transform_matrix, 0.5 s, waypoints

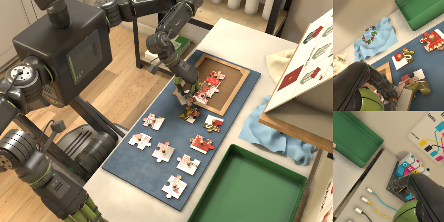R 441 -449 226, 0 0 -100, 100 0 0, 96, tips 15 -12 123, 21 106 124, 4 106 125, -13 107 122, -28 104 102. L 427 132 75, 3 1 -100, -98 -18 -3, 5, tips 15 -36 124, 24 -54 125, 6 -58 126, -10 -41 63, -21 -40 57. Base. Camera 792 -642 1010, -32 55 -77, 86 50 0
right matrix: 0.000 1.000 -0.002 0.441 1.000 0.000 0.002 -0.449 0.002 -0.002 -1.000 0.226; gripper: 0.096; thumb: 0.015 -0.012 0.123; index: 0.021 0.106 0.124; middle: 0.004 0.106 0.125; ring: -0.013 0.107 0.122; little: -0.028 0.104 0.102
left matrix: 0.176 -0.984 0.033 0.427 -0.984 -0.175 0.006 0.132 0.000 -0.034 -0.999 0.075; gripper: 0.005; thumb: 0.015 -0.036 0.124; index: 0.024 -0.054 0.125; middle: 0.006 -0.058 0.126; ring: -0.010 -0.041 0.063; little: -0.021 -0.040 0.057
base: 0.000 0.000 0.000

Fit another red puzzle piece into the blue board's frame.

left matrix: 0.510 -0.859 0.041 0.411 -0.860 -0.509 0.038 0.184 -0.012 -0.055 -0.998 0.071; gripper: 0.001; thumb: 0.015 -0.038 0.124; index: 0.023 -0.052 0.125; middle: 0.006 -0.056 0.125; ring: -0.010 -0.041 0.062
